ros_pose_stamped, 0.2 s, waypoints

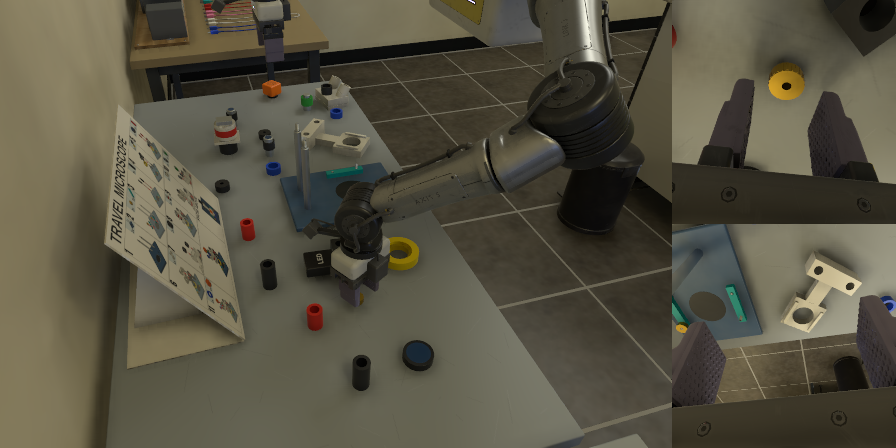R 489 -83 296, 0 0 -100, 0 -100 0, 94. L 443 438 41, 0 0 -100, -86 -50 0, 41. Base. Camera 645 1016 694, -21 -74 -64, -96 27 -1
right_pose: {position: {x: 0.4886, y: -0.0830, z: 0.2962}, orientation: {x: 1.000, y: 0.000, z: 0.000, w: 0.000}}
right_gripper: {position: 0.0940}
left_pose: {position: {x: 0.4431, y: 0.4384, z: 0.0412}, orientation: {x: 0.867, y: -0.499, z: 0.000, w: 0.001}}
left_gripper: {position: 0.0408}
base: {forward: 0.0000, left: 0.0000, turn_left: 0.000}

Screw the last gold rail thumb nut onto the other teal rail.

right_pose: {position: {x: 0.4886, y: -0.0835, z: 0.2963}, orientation: {x: 1.000, y: 0.000, z: 0.000, w: 0.000}}
left_pose: {position: {x: 0.4456, y: 0.4325, z: 0.0222}, orientation: {x: 0.866, y: -0.500, z: 0.000, w: 0.002}}
